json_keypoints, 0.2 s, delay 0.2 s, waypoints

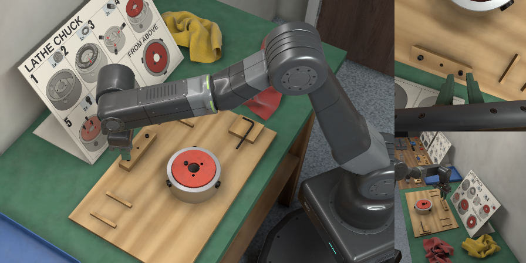R 579 -271 68, 1 0 -100, 45 89 0, 20. Camera 715 489 1147, -23 -55 -80, -92 39 -1
{"arm": {"points": [578.3, -270.7, 188.0, 570.1, -288.2, 68.0, 587.9, -252.8, 68.1]}}

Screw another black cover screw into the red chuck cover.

{"arm": {"points": [578.3, -270.7, 172.0, 570.1, -288.2, 52.0, 587.9, -252.8, 52.1]}}
